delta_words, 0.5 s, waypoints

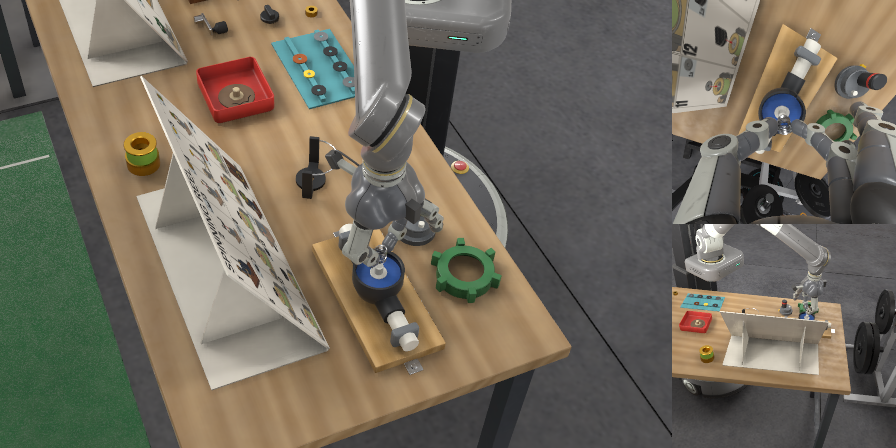R 101 1143 932, 4 100 4, 69 -6 72, 15, tips 0 -20 175, 30 95 177, 0 19 178, -30 97 176. Camera 1272, 2 76 65, 100 -3 0

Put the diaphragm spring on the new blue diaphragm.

R down 3 near 1 tipaway 0 close 14t500507498i500500500m500487495r500500500
